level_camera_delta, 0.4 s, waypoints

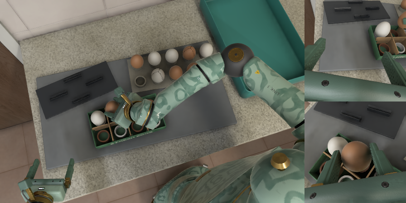R -144 913 296, -63 70 34, 47 0 88, 51. L -313 872 96, -1 54 84, 100 0 1, 100. Base. Camera 1044, 0 94 33, 100 0 0

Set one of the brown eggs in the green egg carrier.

R500549499500500500498 L500500500500500500500 B500500500
